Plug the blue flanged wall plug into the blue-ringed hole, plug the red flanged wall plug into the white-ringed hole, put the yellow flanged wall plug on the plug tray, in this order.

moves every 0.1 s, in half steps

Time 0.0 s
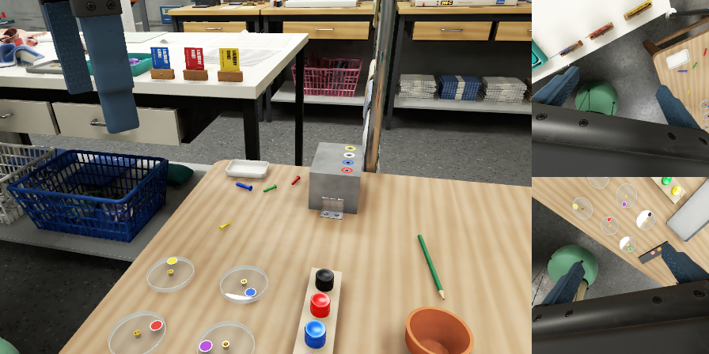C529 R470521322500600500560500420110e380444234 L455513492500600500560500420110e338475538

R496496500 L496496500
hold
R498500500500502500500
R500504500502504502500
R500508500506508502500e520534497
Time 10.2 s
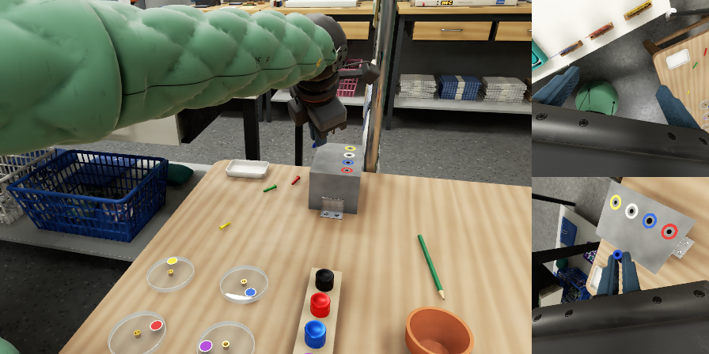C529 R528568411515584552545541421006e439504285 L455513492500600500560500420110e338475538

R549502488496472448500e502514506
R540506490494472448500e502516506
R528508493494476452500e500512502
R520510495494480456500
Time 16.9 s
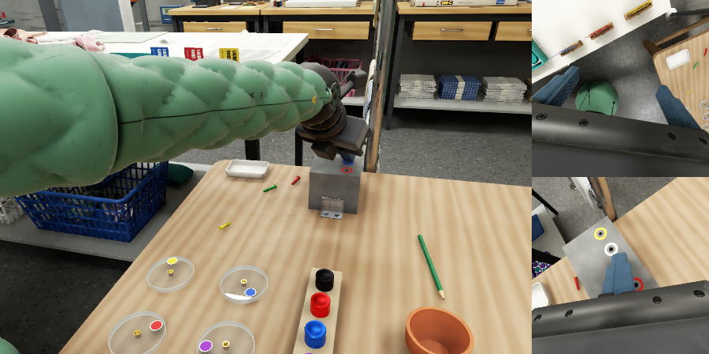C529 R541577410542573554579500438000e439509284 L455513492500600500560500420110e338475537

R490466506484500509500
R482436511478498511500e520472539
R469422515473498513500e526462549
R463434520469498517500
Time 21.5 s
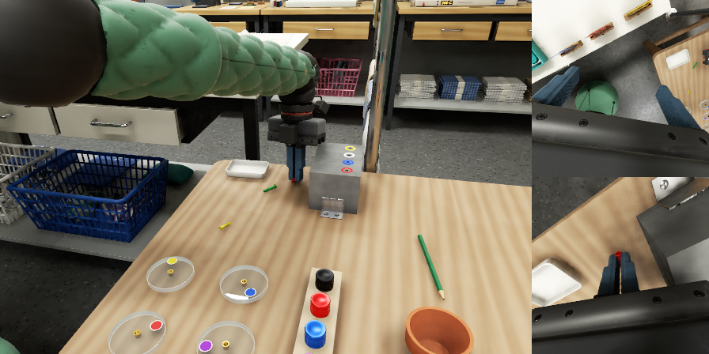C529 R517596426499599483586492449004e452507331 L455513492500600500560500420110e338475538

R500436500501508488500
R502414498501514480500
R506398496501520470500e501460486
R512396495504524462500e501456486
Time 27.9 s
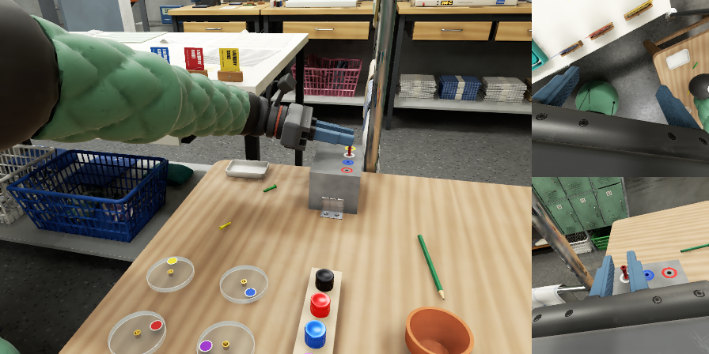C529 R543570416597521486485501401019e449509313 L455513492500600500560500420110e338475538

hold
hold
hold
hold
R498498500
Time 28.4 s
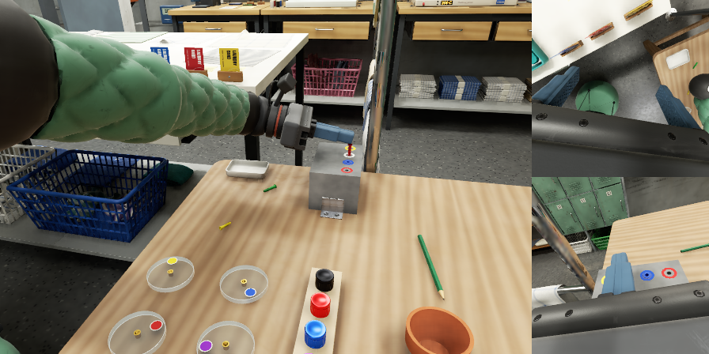C529 R543570416597521486485501401000e449509313 L455513492500600500560500420110e338475538

R496500500
R496504500
R498510500
R498516500
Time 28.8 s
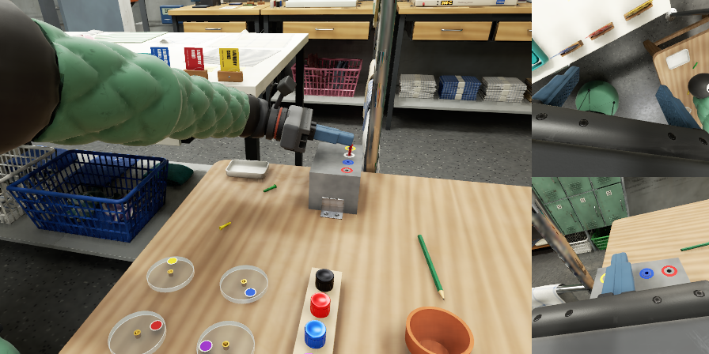C529 R543571416597521486485501401000e449510314 L455513492500600500560500420110e338475538

R496522500
R496532500
R500538500
R500536500
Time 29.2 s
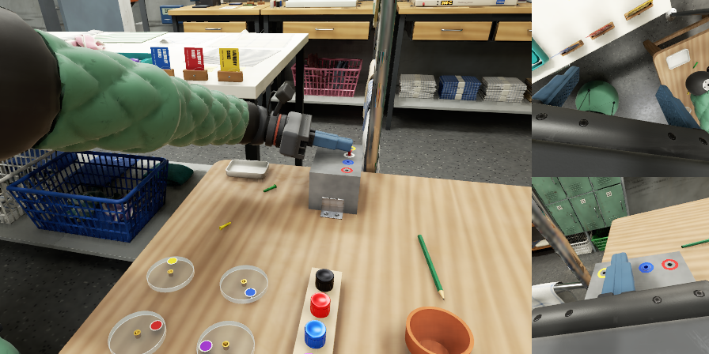C529 R543575416597519486485501401000e449513315 L455513492500600500560500420110e338475538

R498526500e503514522
R496522498e503510520
hold
hold
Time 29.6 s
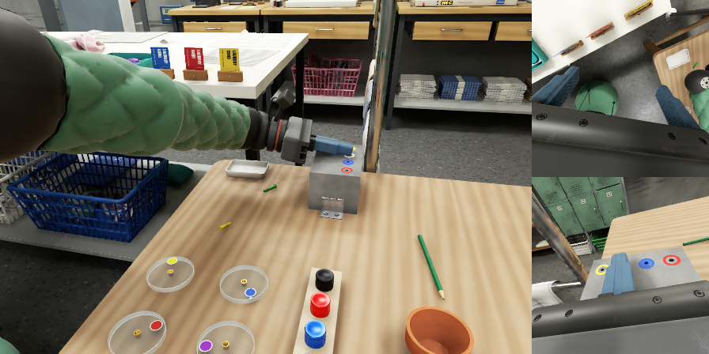C529 R543576416597518486485502401000e449513316 L455513492500600500560500420110e338475538

hold
R492514498498498510500
R486508495495494518519
R473498487489488528500
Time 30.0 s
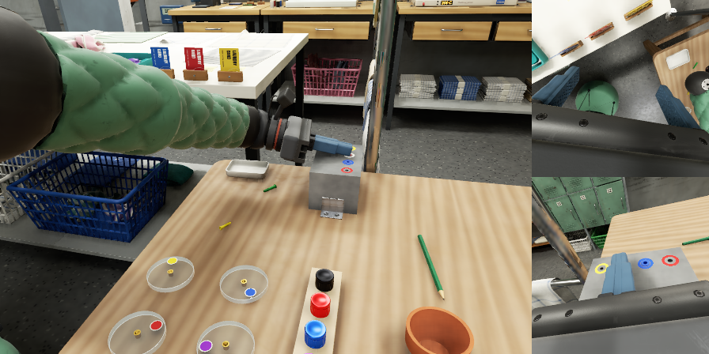C529 R542576416597522487487499401000e449512314 L455513492500600500560500420110e338475537

R457486480484484537500
R437478471482480541500e487454435
R421474467484476541500e483458433
R414478460484474539500e475464423 L492494500
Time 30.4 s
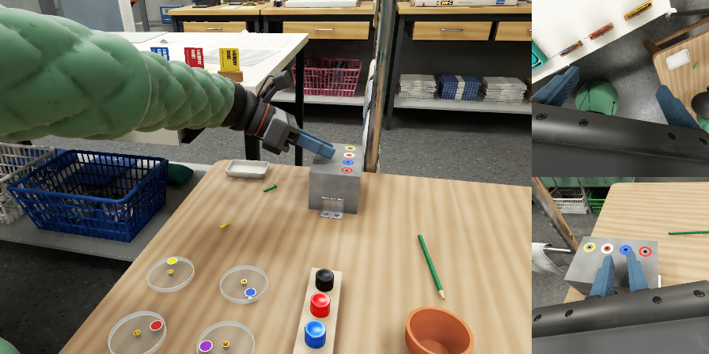C529 R530574410588548497504486401019e445503298 L455513492500600500560500420110e338475538

R408488456486472537500e471470423
R404498456488470536500e467478423
R404504454491468534500e463488424
R404510454491466534500e461492426
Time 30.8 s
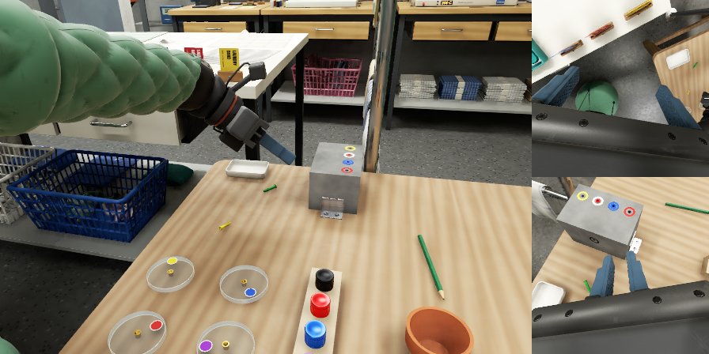C529 R510573400571569510531481407019e437497279 L455513491500600500560500420110e338475538

R404516456493464534500e461494432
R410524458497462532500e461498438
R420532463499458530500
R433540469501458528500
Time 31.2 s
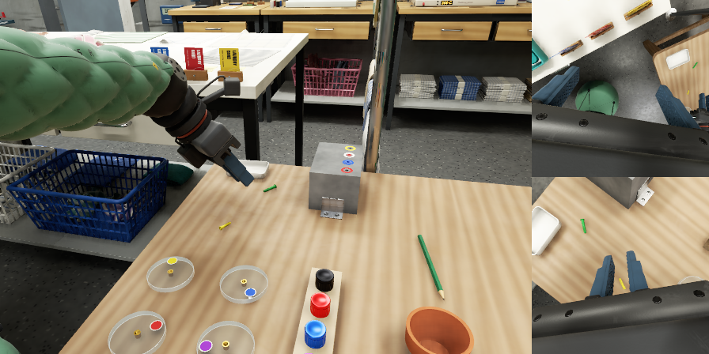C529 R491579391548584524560489421019e426496262 L455513492500600500560500420110e338475538

R451544478503462526500
R471536487503472518500
R486522493502484510500
R492510498500492506500
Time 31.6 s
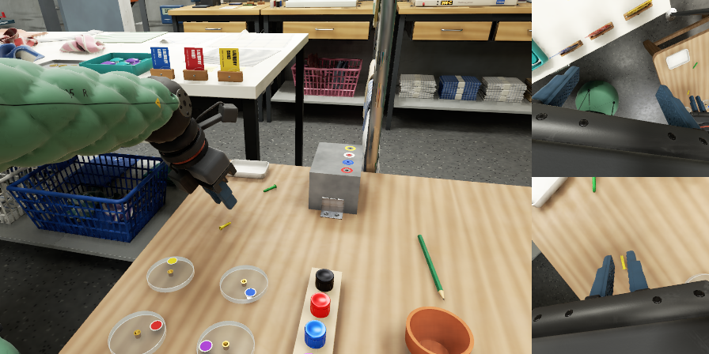C529 R484587388530589534576499435019e422497258 L455513491500600500560500420110e338475538

hold
R496496500500500500500
hold
R498498500
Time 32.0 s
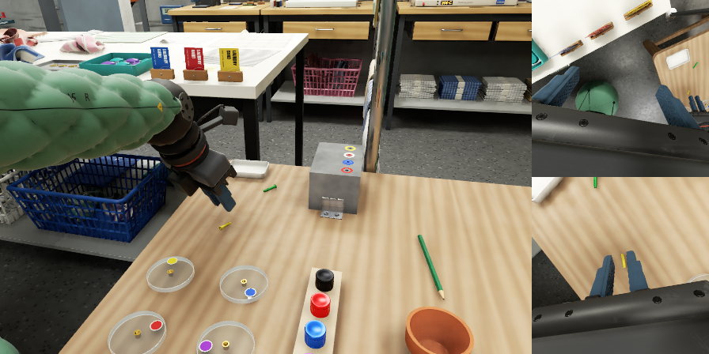C529 R483587388529589534577500436019e422497257 L455513492500600500560500420110e338475538

R498506500
R498516500
R496526498
R496534500500502500500
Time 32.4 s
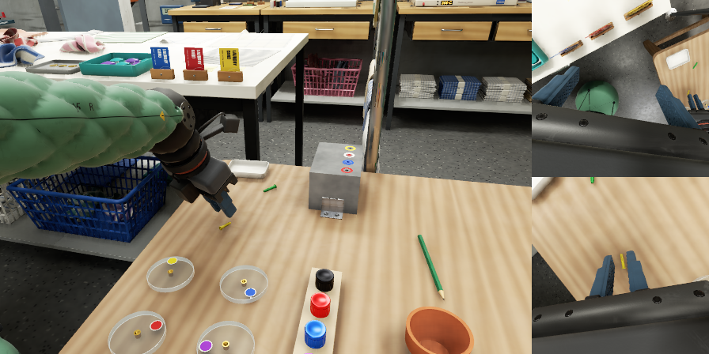C529 R483591387529589534577500436019e423498258 L455513492500600500560500420110e338475538

R498530500
R498522500
R496512500
R496504502
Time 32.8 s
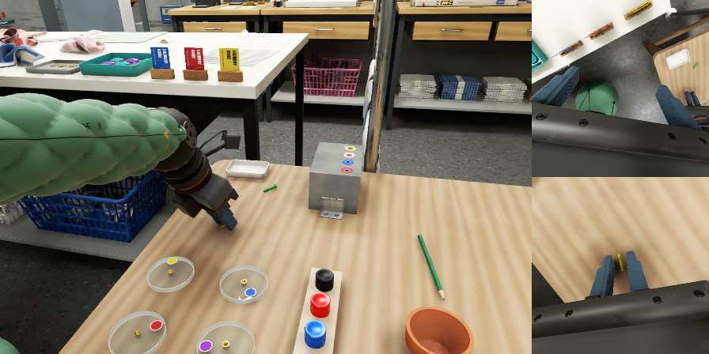C529 R483597388529589534576500435019e424499260 L455513492500600500560500420110e338475538

hold
hold
R498496500500500500481
hold
hold
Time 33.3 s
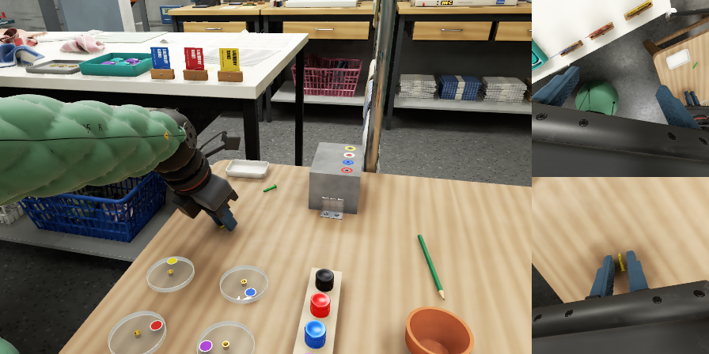C529 R483598388529589534576500435011e424500260 L455513492500600500560500420110e338475538

hold
hold
R498498500
hold
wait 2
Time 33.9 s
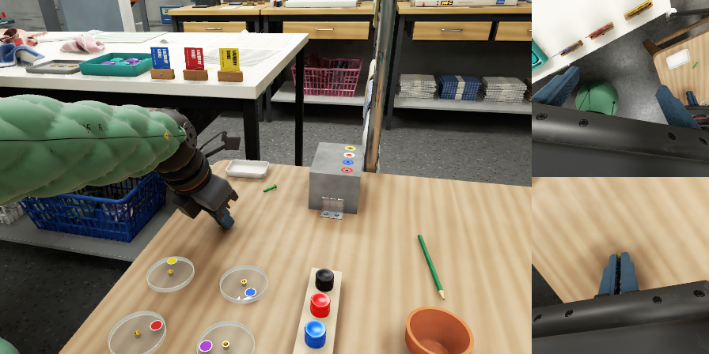C529 R483598388529589534576500435004e424500260 L455513492500600500560500420110e338475538

R498486506e511492512
R499472516
R502458536
R506452558
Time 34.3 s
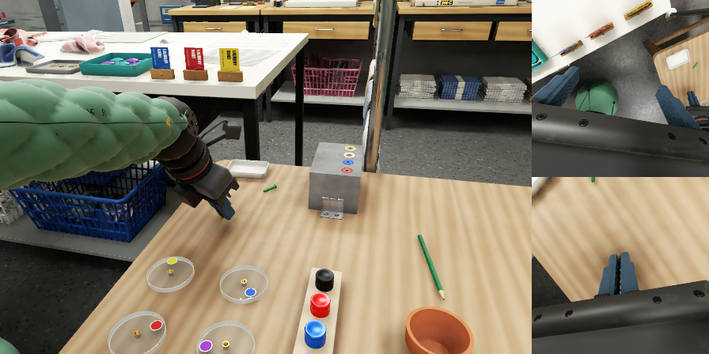C529 R484593392529589534576500435004e426498262 L455513492500600500560500420110e338475538

R507458574
R508466586
R510478591
R510486591e550498590
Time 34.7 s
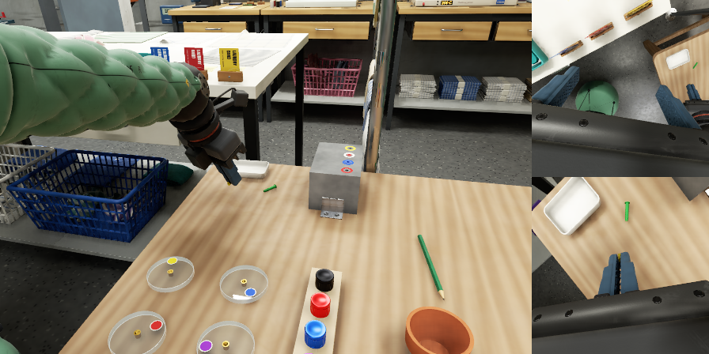C529 R486586409529590534576500435004e435497276 L455513492500600500560500420110e338475538

R510490595e550496598
R508496592e544504596
R506506588e540508596
R507516578
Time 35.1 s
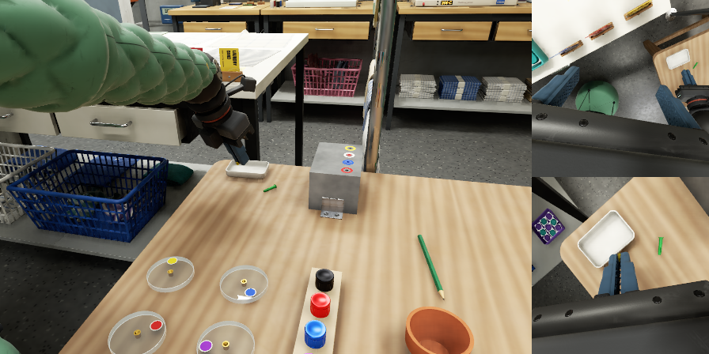C529 R489587430529590534576500435004e444496294 L455513492500600500560500420110e338475538

R506516554
R501512528
R499504512
L496496498
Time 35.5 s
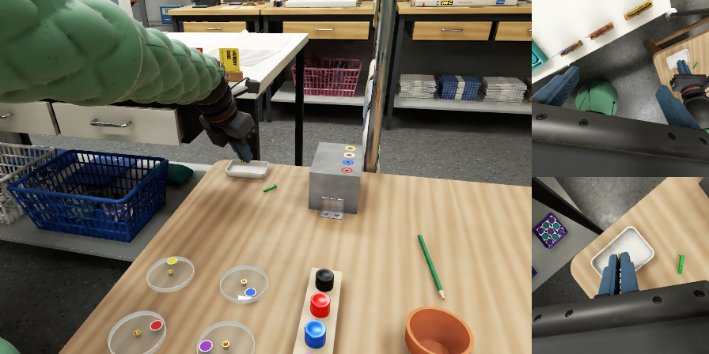C529 R490590438529589534576500435004e447498302 L455513492500600500560500420110e338475538

R496496500
hold
hold
L498496502
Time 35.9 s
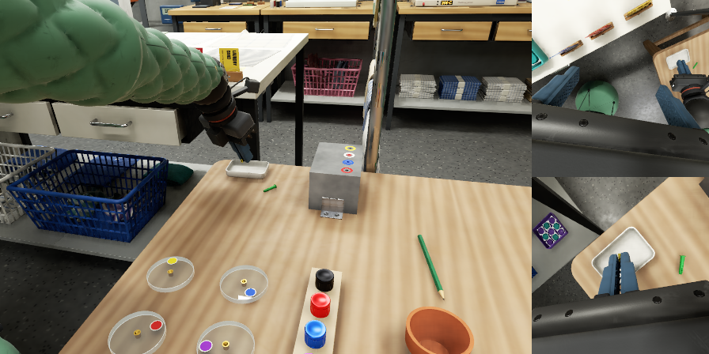C529 R490590438529589534576500435004e447498303 L455513492500600500560500420110e338475538

hold
L496496500
R498498500
hold
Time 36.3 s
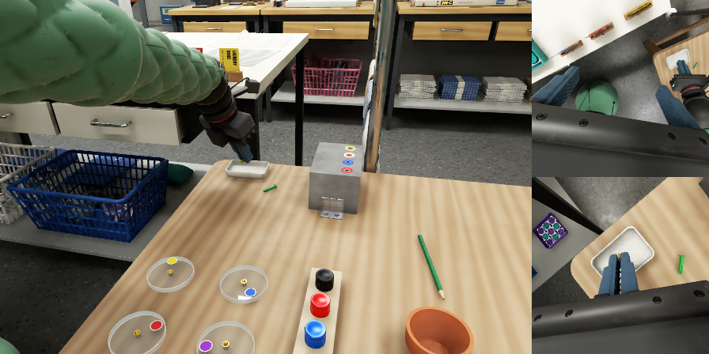C529 R490590438529589534576500435004e447498302 L455513492500600500560500420110e338475538

hold
R496496500
R496500500
R498508500
R498516500
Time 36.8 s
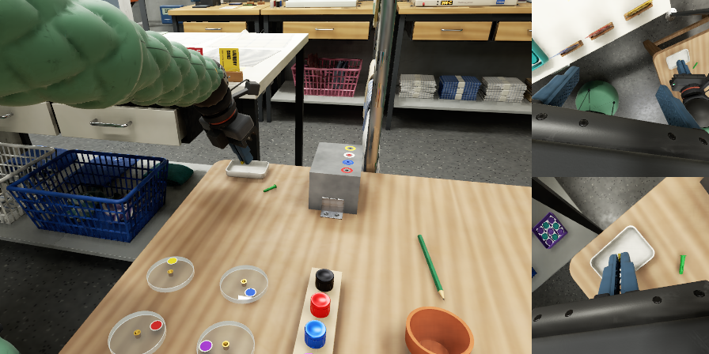C529 R490592438529589534576500435004e447499303 L455513492500600500560500420110e338475538

R498522500
R498520502
R498512502
R496502500500500500511
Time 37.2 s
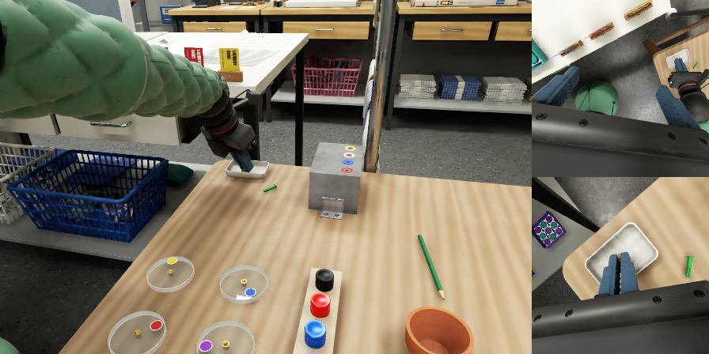C529 R490596438529589534576500435004e447501304 L455513492500600500560500420110e338475538

hold
hold
R498496500
hold
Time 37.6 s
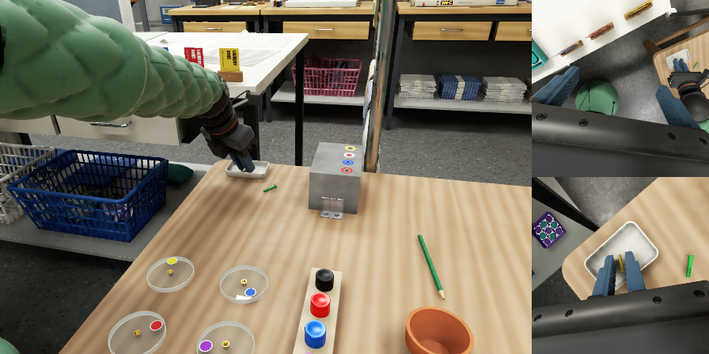C529 R490597438529589534576500435015e447501304 L455513492500600500560500420110e338475538

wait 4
R498496502
hold
hold
hold
R496490500
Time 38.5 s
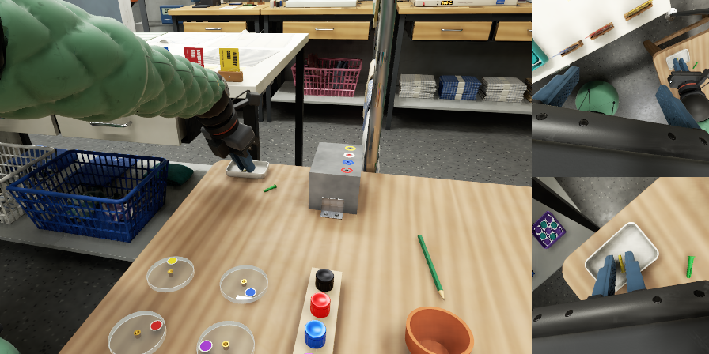C529 R490597438529589534576500435015e447501304 L455513492500600500560500420110e338475538

R496480500500500498535
R498460500e504484510
R498444500
R498424502
